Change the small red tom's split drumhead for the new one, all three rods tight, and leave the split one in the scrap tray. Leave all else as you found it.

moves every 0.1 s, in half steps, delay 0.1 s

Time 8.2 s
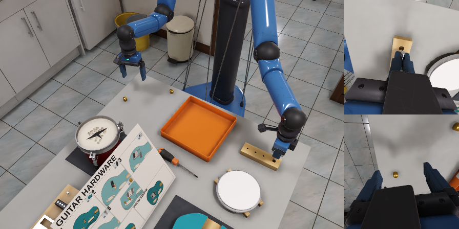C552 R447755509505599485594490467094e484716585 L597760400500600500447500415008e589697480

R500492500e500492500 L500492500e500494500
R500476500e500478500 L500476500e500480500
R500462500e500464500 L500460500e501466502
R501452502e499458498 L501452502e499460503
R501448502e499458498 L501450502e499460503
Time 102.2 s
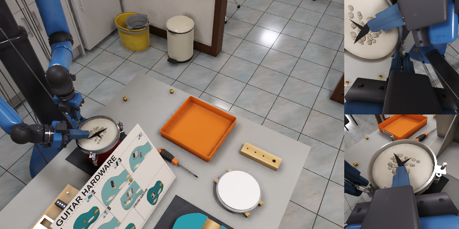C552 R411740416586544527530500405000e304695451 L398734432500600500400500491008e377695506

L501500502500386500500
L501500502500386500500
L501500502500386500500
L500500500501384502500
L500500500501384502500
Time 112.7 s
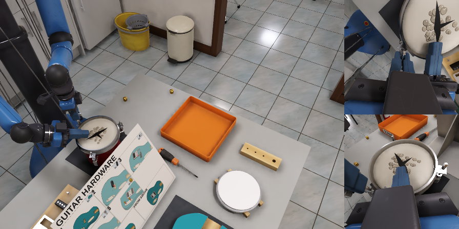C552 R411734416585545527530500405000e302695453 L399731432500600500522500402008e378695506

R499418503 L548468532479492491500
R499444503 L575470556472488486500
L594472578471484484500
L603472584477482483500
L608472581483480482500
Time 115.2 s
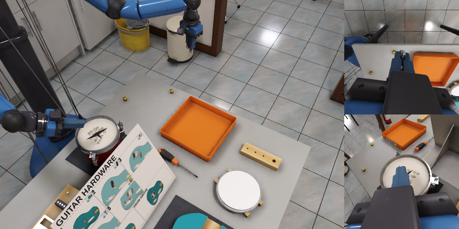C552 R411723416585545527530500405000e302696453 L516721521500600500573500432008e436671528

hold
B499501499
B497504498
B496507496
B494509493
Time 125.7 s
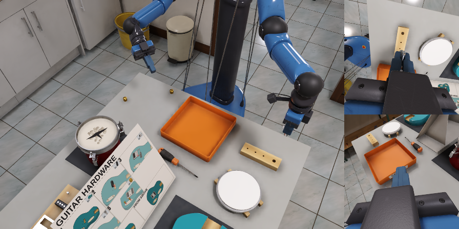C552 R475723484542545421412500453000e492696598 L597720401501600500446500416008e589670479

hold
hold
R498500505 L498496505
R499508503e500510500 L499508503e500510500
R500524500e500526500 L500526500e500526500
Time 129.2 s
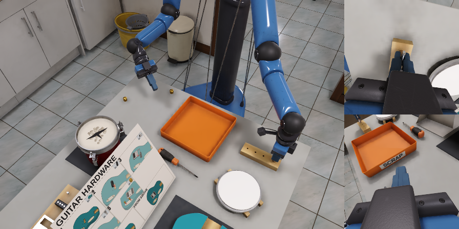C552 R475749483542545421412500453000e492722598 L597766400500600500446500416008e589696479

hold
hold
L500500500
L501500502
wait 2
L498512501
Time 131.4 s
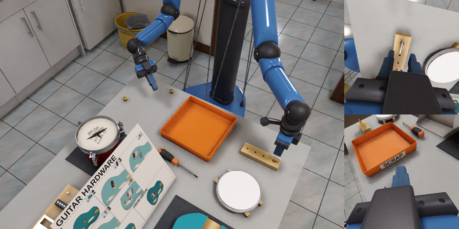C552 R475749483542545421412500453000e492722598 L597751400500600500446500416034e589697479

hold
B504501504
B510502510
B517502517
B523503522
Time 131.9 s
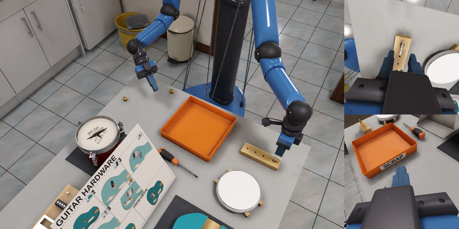C552 R476749480544545422413500451000e489722593 L600750399499600500448500415034e590697477

B527505527
B530506530
B532505531
B532505531
B529505529
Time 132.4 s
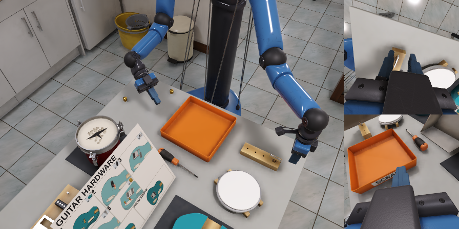C552 R481749455553545428419500441000e481722571 L613751390500600500459500409034e595697467

B525505526
L501498502 B520503521
B515502515
B508501508
hold
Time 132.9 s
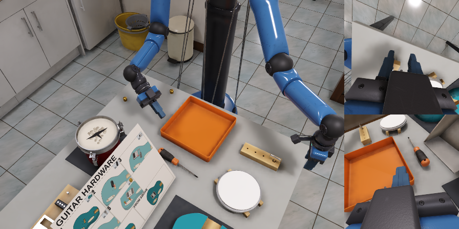C552 R485750442558546432424500436000e478722557 L622751386499600500465500406034e598697462

hold
hold
hold
hold
hold
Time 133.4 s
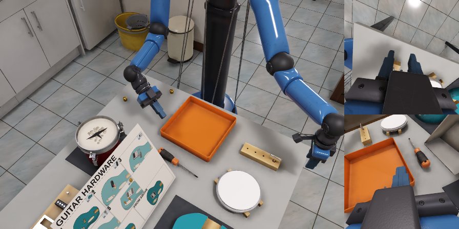C552 R485749442558545432424500435000e478722557 L622751386500600500465500406034e598697462

hold
hold
hold
R492478491516504491520
R485456478534512483500
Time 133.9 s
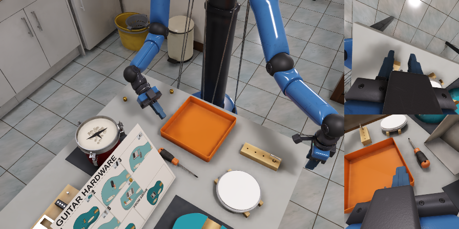C552 R485749442558546433423502436000e477721556 L622751386500600500465500406034e598697462

R472444470552522478500
R460442470564532475500
R448444472571544476500
R442452478572556478500
R435458482572566480500
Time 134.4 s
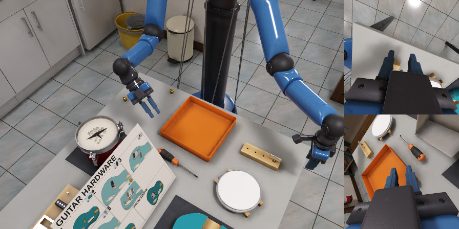C552 R473733434550570448415549484020e470712537 L622751386500600500465500406034e598697462

R429464485569572484500
R428470490564578487500
R428476495560582489500
R430484498555584492500
R429488501550588495500
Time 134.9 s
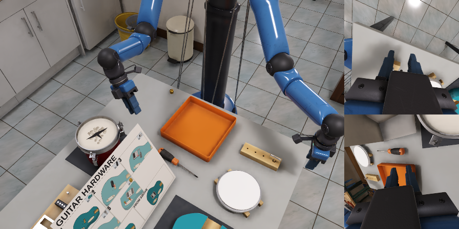C552 R455726431531589466438546564020e463698521 L622751386500600500465500406034e598697462

R431496507546590499500
R431504512543592503500
R431514516541594507500
R435524519536590512500
R447538521528574514500
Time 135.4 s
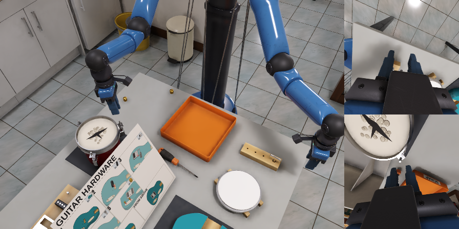C552 R436727434509599489515510598020e459685512 L622751386500600500465500406034e598697462

R461546517519554512500
R481530511508528507500
hold
R501500502
R501500502500500500500
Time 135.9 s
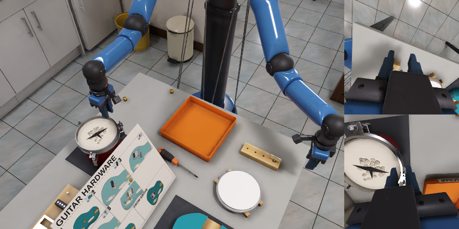C552 R429735437500600500546500589020e458683511 L622751386500600500465500406034e598697462

hold
R500502500
R499520498
R498536497
R499536498
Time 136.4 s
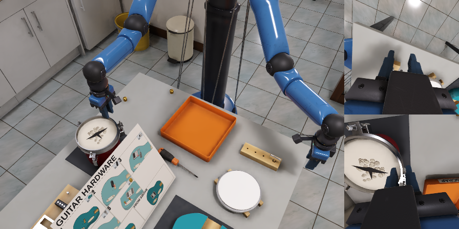C552 R429738437500600500546500589020e458683511 L622751386500600500465500406034e598697462

R499528498500502500480
R500516500
hold
hold
hold
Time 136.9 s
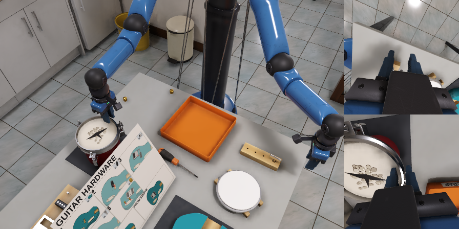C552 R429743437500600500547500588015e458683511 L622751386500600500465500406034e598697462

hold
R500498500
R500494500
R500488500
R500484500
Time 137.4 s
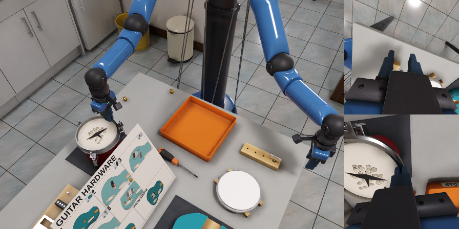C552 R429743437500600501547499588003e458683511 L622751386500600500465500406034e598697462

R500484500
hold
R500494500
hold
hold
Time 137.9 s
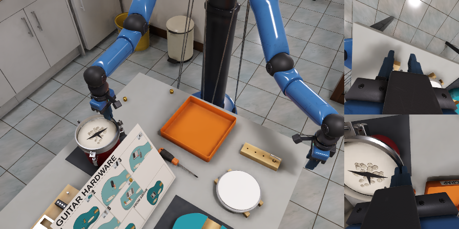C552 R429740437500600501547499588003e458682511 L622751386500600500465500406034e598697462

R500468500498500501500 L471504505500512491488
R500438500 L440510511498526480500
R490438503498508501500 L411514518497540470500
R477454508498522501500 L394512523496548461500
R456464516498542501500 L384506526494552457500
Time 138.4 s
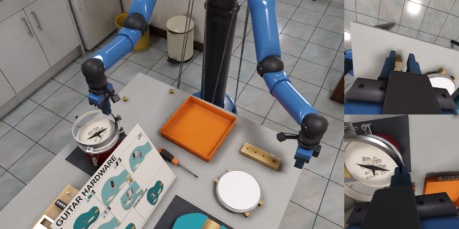C552 R428730437500600500551500586003e457681511 L608753389516599497445506417022e584708471

R438470524500560500500 L385498528492554457500
R432472529500568500500 L389490531491554455500
R433472531498570501500 L388484529488556454500
R435470535498570501500 L387478527485556453500
R439468534498566501500 L386472525484558452500
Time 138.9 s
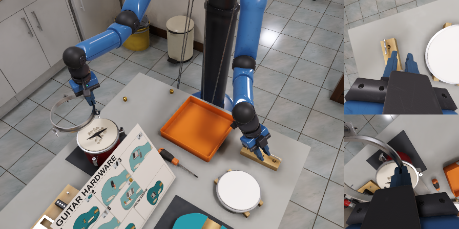C552 R409721445500600500593500536003e447678513 L573750397550580466417534456022e567719492

R448472530499556503500 L383468520482558453500
R461478524501542502500 L381466517481556454500
R479486512500522500500 L379466513479554454500
L377466514478554457500
R502498499499500503500 L374470516480552461500
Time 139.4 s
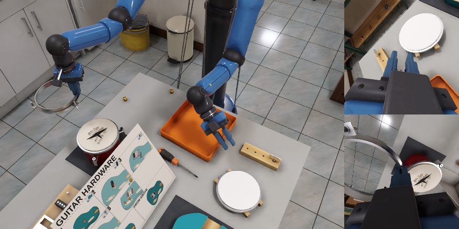C552 R400717450501600500600499504003e442677515 L539741402550546426425565490022e561722506

L373474519479550463500
R501498502501500502500 L371478524479548466500
L370482530480546468500
L370488534481544470500
L371494536482544471500
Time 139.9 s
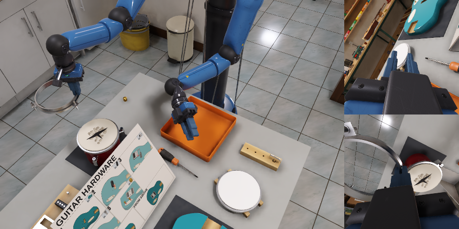C552 R400717450500600500600500504003e442677515 L504735410522517404449586504022e557722511

L372498542484544472500
L375502548485542474500
L378508553484542477500
L380512556486542476500
L383518561487540477500
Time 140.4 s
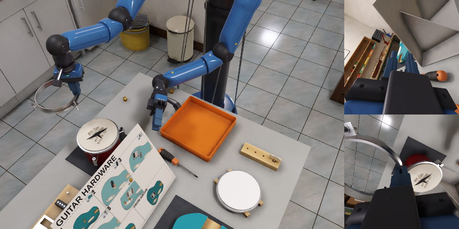C552 R400717450500600500600500504003e442677515 L469736424484501401475597505022e550721513

L383524566487540477500
L387528568490540478500
L393532567492538477500
L409530551494532481500
L431524532497524486500
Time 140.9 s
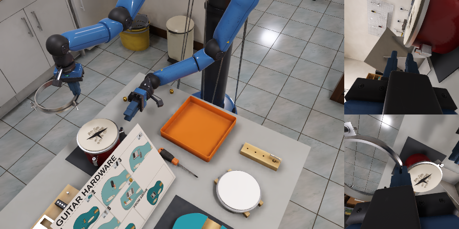C552 R400717450500600500600500504003e442677515 L442743440453498412495600500022e540717514

L462514514501514493500
L488504502
hold
L502498499500500500500
hold
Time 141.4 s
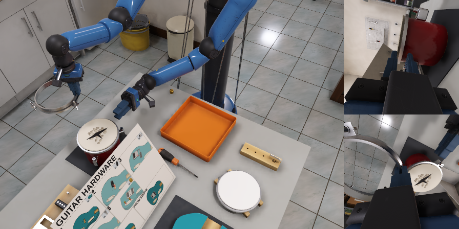C552 R400717450500600500600500504003e442677515 L434746443446500416500600500022e537716514

hold
L488500475
L476502454
L477500460
L487500477500500500478
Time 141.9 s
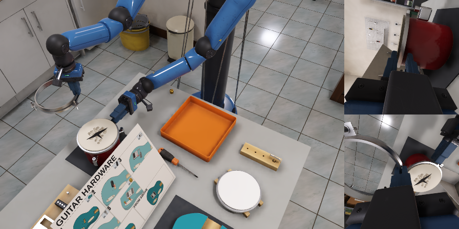C552 R400717450500600500600500504003e442677515 L430746436446500416500600500022e530711509

L495498491
hold
hold
hold
hold
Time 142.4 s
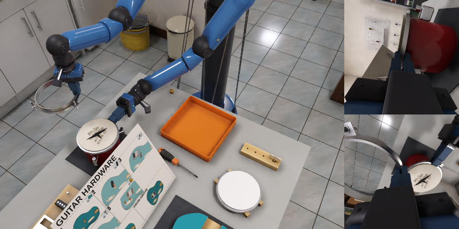C552 R400717450500600500600500504003e442677515 L430746435446500416500600500009e529710508

L500498500
L500484500
L501466502
L501458502
L501460502
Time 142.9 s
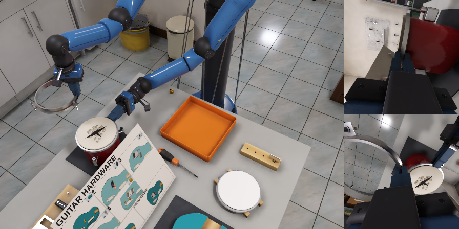C552 R400717450500600500600500504003e442677515 L430739435446500416500600500008e532712510

L501474502
hold
hold
hold
hold
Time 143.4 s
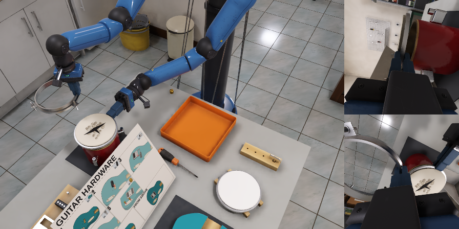C552 R400717450500600500600500504003e442677515 L430737435446500416500600500008e533713510

L505466493499496503500
L512428481498490508500
L524398473499482514500
L537382468499478519500
L548378464501476522500
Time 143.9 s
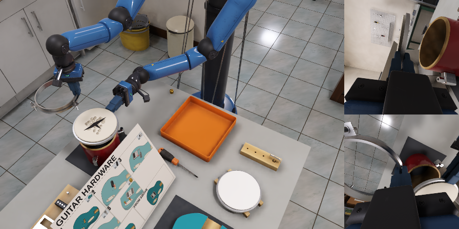C552 R400717450500600500600500504003e442677515 L436714429458494409488599499008e535714510

L558382465504474523500
L569388468508472526500
L580394471511472528500
L589402475517474530500
L598410479521474534500
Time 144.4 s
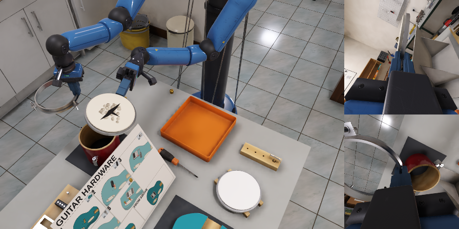C552 R400717450500600500600500504003e442677515 L454688421481497402466594504008e536714508

L607422486528476537500
L615434492534480543500
L619458504542486550500
L619484515549492555500
L605520531554500559500
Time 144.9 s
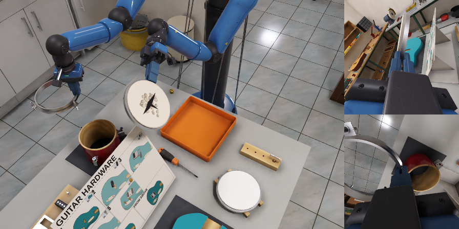C552 R400717450500600500600500504003e442677515 L488674421488532406425560530008e539715504

L586556543557506560500
L563588551557508553500
L546612557556508546500
L532622560555506540500
L524620562554502534500
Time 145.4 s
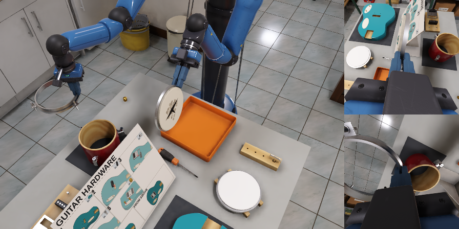C552 R400717450500600500600500504003e442677515 L501698434462561431414505551008e561723510

L515602556545498527500
L511576544534496520500
L508542526518498511500
hold
hold
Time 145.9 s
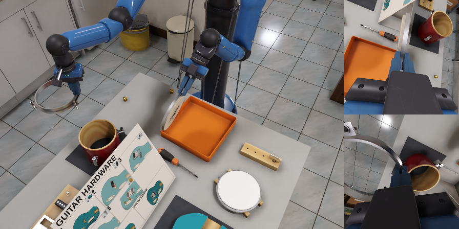C552 R400717450500600500600500504003e442677515 L504715444452570447415478548008e573726520

L500498500500500500500
hold
B499505494
B497513483
B496521471
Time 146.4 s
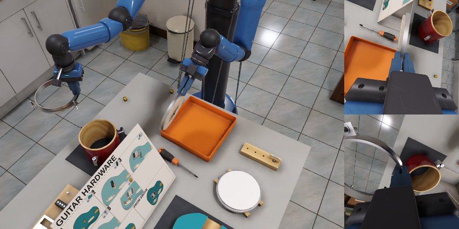C552 R399717453500600500600500502003e444677517 L502715444451571448416479550008e574726518

R506494499 B495529461
B493537452
B492544443
B492548437
B492551432
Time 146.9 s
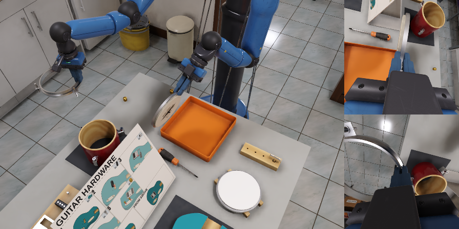C552 R399717476500600500598500480003e454677528 L498715445441570460429478567008e582726504

B492552430
B492553429
B491553430
B492550434
B493545440
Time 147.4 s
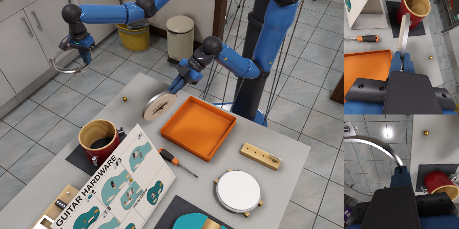C552 R404717502500600500590500457003e472677539 L493715448433570475447478582008e589726483

B493539448
B494532456
B495524466
L498500504 B497516478
B498507490
